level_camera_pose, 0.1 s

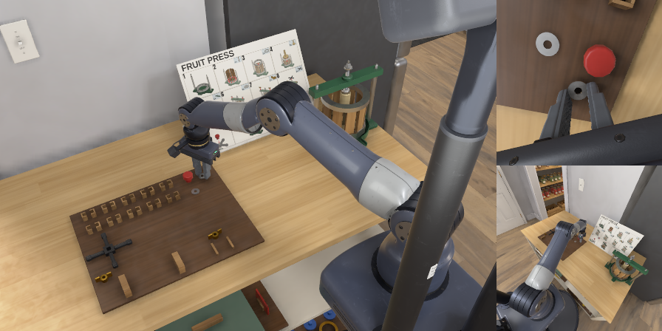R -178 1014 1059, -1 100 1, -85 -1 53, 22. Base. Camera 1041, -3 68 73, 100 4 0
R456753515499600501415499553022 B500500500

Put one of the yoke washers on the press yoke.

R460747517500600501416499555016
